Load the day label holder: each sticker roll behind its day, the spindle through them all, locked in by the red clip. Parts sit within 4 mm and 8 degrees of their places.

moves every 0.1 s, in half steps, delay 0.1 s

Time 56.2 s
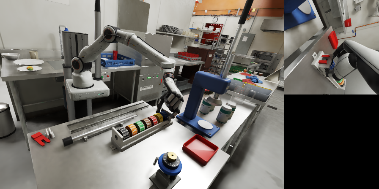C524 R543593407458582462566499425036t521528676i521605678m509564589r486561580l468560572e452507490

Rt501500500m500498511r500499504l501498507
R497496500t501498500i500502500m500500508r500496506
R497480500t500496500i500504500r500498507l501500503
R496462501t500496500m500501503r500499506l501500502
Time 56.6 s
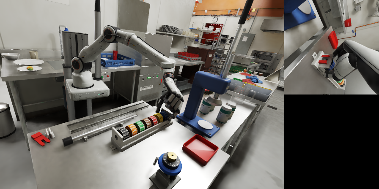C524 R543593407458582462566499425038t521525676i521608678m509561603r486559587l469556580e452507490

R486442502r500500503l501500502
R476436502r500500502
R467450502l500500502
R464474504r500500501
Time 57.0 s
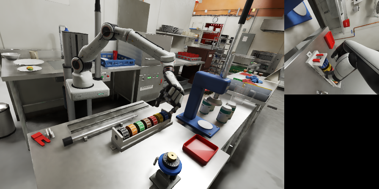C524 R539581407459583461566498425044t521521676i521611678m509562605r486557593l470556583e446501491

R476492502l500499502
Rl501499501
hold
hold
